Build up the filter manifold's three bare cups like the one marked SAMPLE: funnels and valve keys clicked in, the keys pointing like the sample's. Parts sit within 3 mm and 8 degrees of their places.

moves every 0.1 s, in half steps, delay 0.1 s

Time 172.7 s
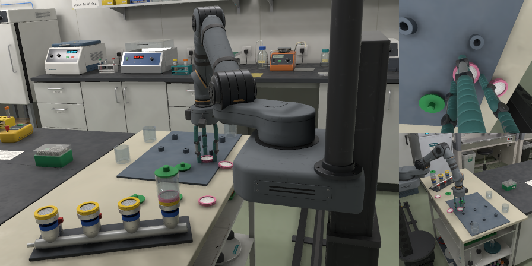C518 R499633591500600500580500560052e505510558

R497476497
R488468484
R478466470
R477476469
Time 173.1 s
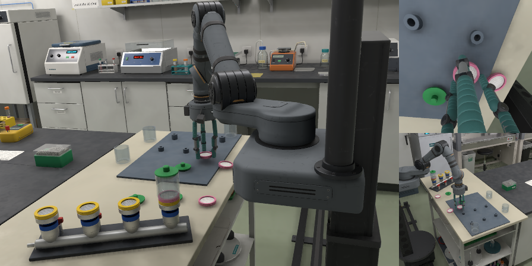C518 R497628588500600500580500560052e505507555

R483486474
R491496486
hold
hold
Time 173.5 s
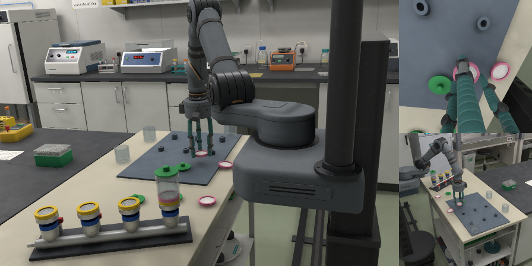C518 R494625584500600500580500560052e502503550

hold
hold
hold
R497488495
R489478485
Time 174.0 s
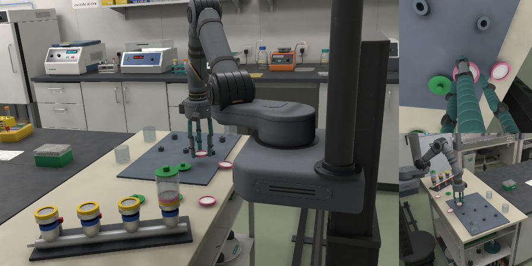C518 R494625584500600500580500560052e502503550

R472470462
R455470442
R444472424
R439474418
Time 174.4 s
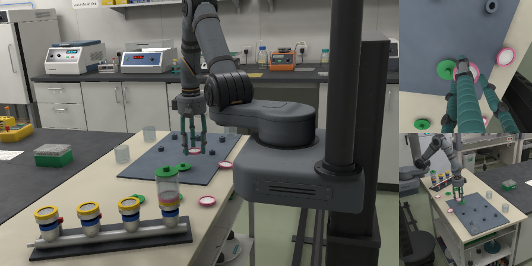C518 R487619575500600501580500560052e499498542

R436476415
R436478415
R436480415
R435480414
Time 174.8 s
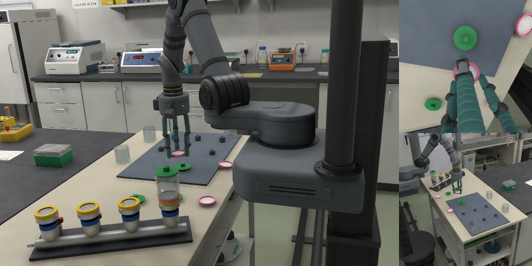C518 R473613557500600501580500560052e491493527

R435480414
R436480415
R438480413
R436482415
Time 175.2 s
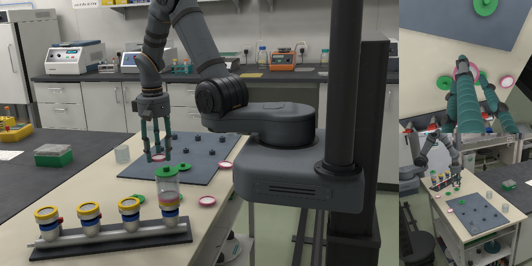C518 R459609539500600501580499560052e485490512

R436482415
R436482415
R436482415
R436482415
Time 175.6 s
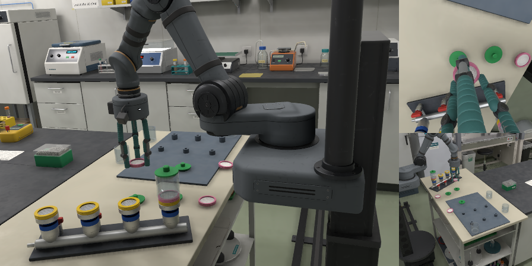C518 R445605520500600501580499560052e479489498

R436484415
R436484415
R435484414
R436484415
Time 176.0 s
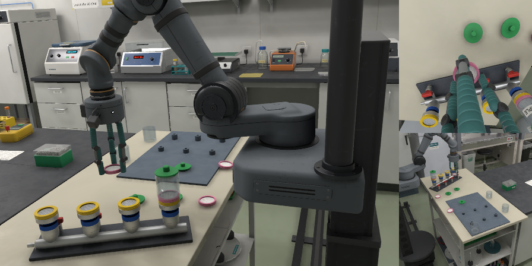C518 R431601502501600501580499560052e474490486

R436486415
R435486414497500500500
R435488414
R438490416
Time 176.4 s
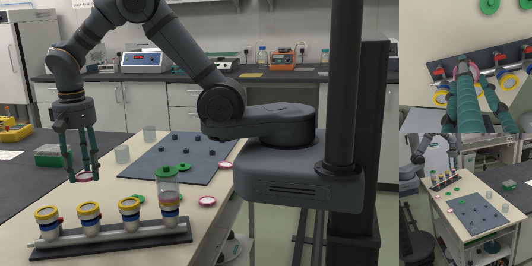C518 R416598484501600501580499560052e467493476

R441494422
R446496429
R455504439
R461510450
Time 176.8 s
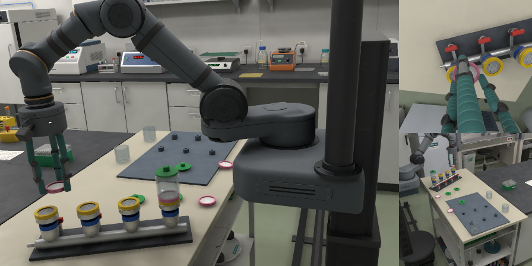C518 R403597466501600501580499560052e457502466

R474520466
R486526483
R495524493
R500516500
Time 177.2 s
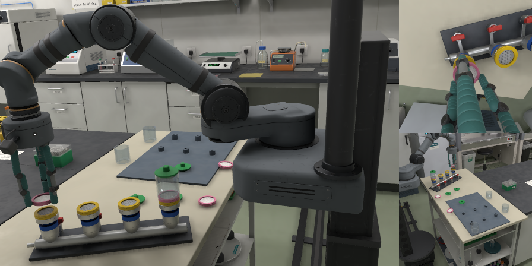C518 R399601461501600500580499560052e454506463

hold
hold
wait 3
R499500502
hold
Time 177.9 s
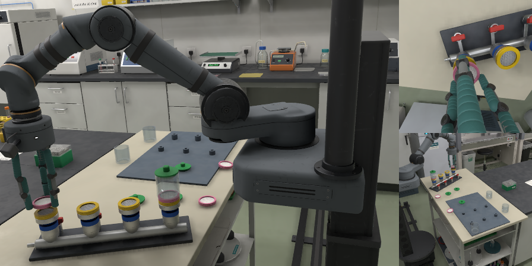C518 R399603461500600500580500560052e454506463

hold
hold
R500508500
R500516500
R500518500
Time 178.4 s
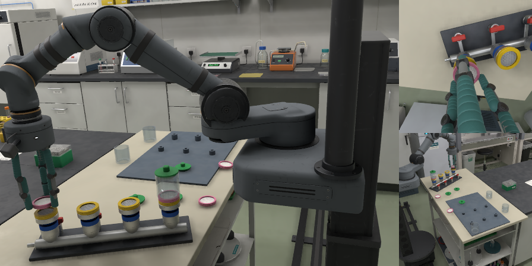C518 R399603461500600500580500560052e453507463

R500516500
R500514500
R500510500
R500506500
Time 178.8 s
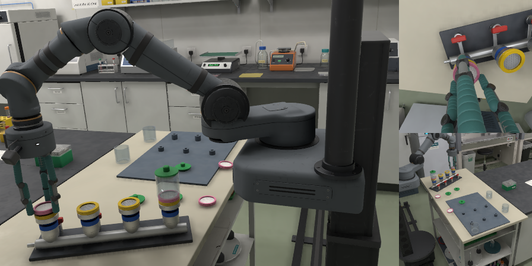C518 R399607461500600500580500560052e452508463

hold
hold
R501502498
R503502497500500500514
hold
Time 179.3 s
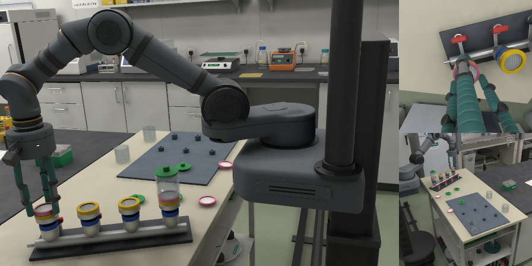C518 R399608461500600500580500560052e452508463

hold
hold
hold
hold
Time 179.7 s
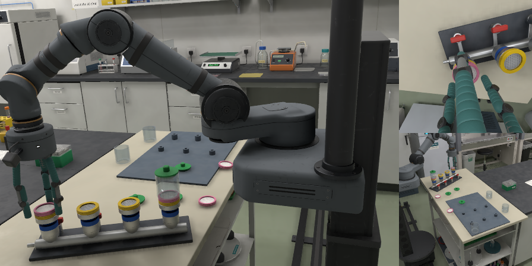C518 R400608461500600500580500560066e452508463

R500486500
R503472503
R518464510
R538464520
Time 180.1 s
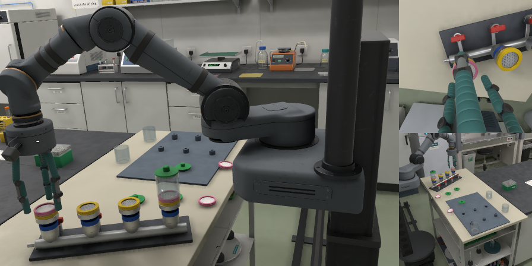C518 R400604461500600500580500560066e453507463

R565478535500500500500
R587494547e561448516
R596504552e561454516
R598508552
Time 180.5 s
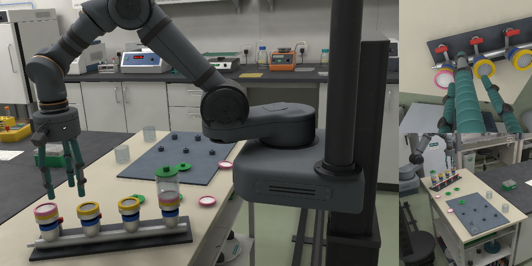C518 R418601471499600500580501560066e467494467

R598514552
R597516553
R596516552
R597518553
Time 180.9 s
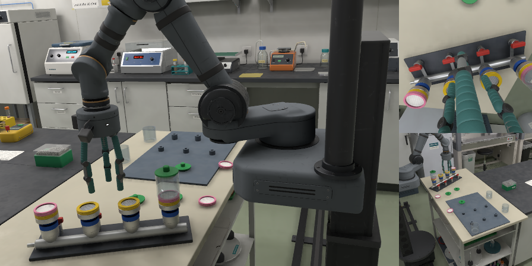C518 R436603480499600500580501560066e476488471

R596518552
R597520553
R596522555e534492522
R593522552e529500515
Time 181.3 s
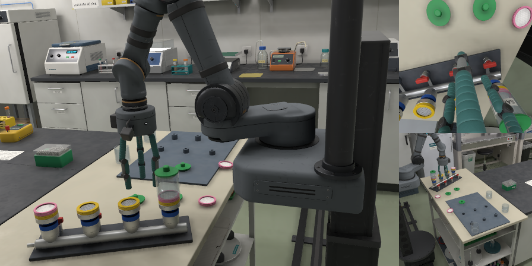C518 R457607491499600499580501560066e486484477

R587520544503500497500e526504512
R579520540e525508511
R578522544e527512515
R585528548e529516531
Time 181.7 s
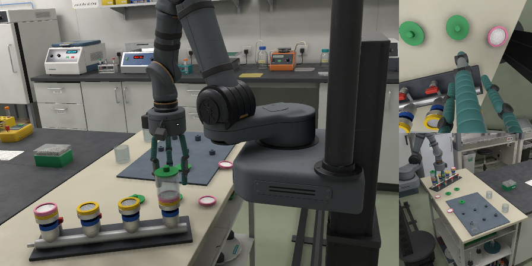C518 R475612500499600499580501560066e492484481

R588534548e529522546
R582542546e533528550
R568548538e529536549
R544552523e517546541
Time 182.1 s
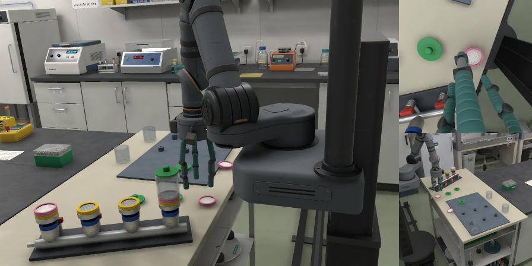C518 R493620510499600499580502560066e500489490

R524548513e508544528
R508534507e501530511
R502518504
R500508503
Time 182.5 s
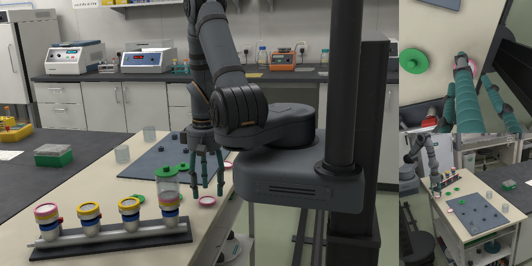C518 R497629512500600499580501560066e502497497

hold
hold
hold
R498508496
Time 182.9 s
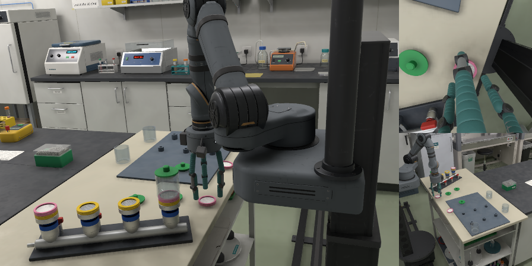C518 R498629512500600500580500560066e502498497

R498516496e499514502
R498522496e499520504
R500522497e500520506
R500518500e503516500
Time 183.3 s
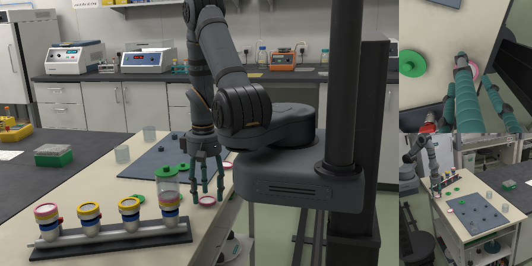C518 R497633511500600500580500560066e502501498

R499510502e503510497
R500504500
hold
hold
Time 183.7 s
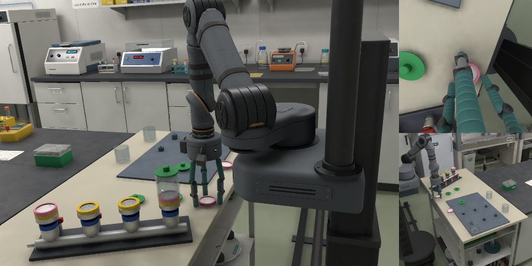C518 R497635512500600500580500560066e502503498

R500500500500500500478
hold
hold
hold
hold
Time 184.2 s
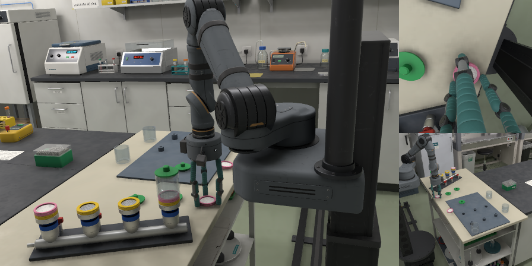C518 R497635512500600500580500560054e502503498

hold
hold
hold
hold
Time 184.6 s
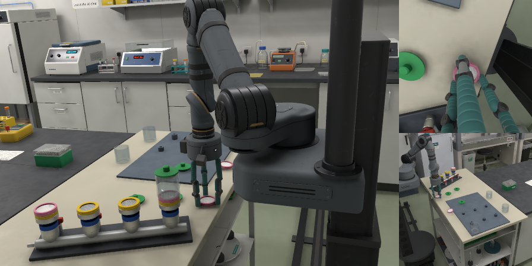C518 R497635512500600500580500560052e502503498

hold
R500490500
R500476500
R498458499
R497448497
